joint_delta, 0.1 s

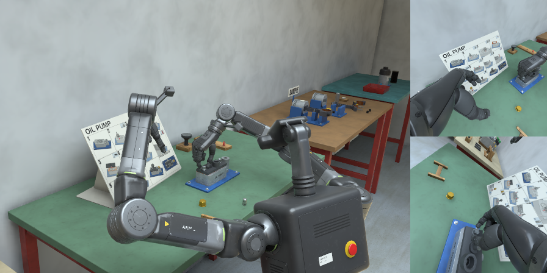R joints 121 8 -70 57 114 -86 -41, 594 56 82, -1 1 -100, -11 99 1, 9, tips 16 30 124, 16 64 125, 6 43 74, -10 40 66, -21 39 59. L joints 3 109 69 97 115 -89 52, 457 331 260, 8 -50 -87, -99 -17 1, 70, tips 15 -4 125, 24 -89 126, 6 -89 126, -10 -40 66, -22 -39 60. Torso joints 79. Base. Camera -636 844 714, 80 -51 -33, -52 -85 5

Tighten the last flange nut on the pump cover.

R500501500500499501502493t499505500i500496500m500500500r500500499l500500500 L500500500500500500500501t500501500i500500500m500500500r500500500l501499500 B500500500
